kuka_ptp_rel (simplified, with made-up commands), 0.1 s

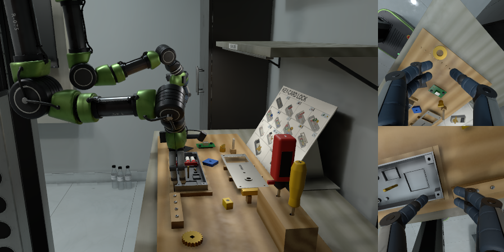R joints 8 -4 98 39 -91 88, 457 -203 79, 7 -2 -100, -9 -100 2, 46, tips 0 -32 146, 12 31 147, -12 31 147. L joints 16 -4 113 -13 -71 -161, 472 357 167, -1 0 -100, 82 57 -1, 31, tips 0 25 146, 12 -23 147, -12 -23 147. Torso joints 802. Base. Camera 438 -1057 465, 5 96 -27, 100 -6 0

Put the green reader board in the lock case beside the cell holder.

R: PTP_REL {A1 0.80, A2 -1.74, A3 1.47, A4 -1.46, A5 5.81, A6 7.46}
R: GRIP(46.5)
L: GRIP(31.1)
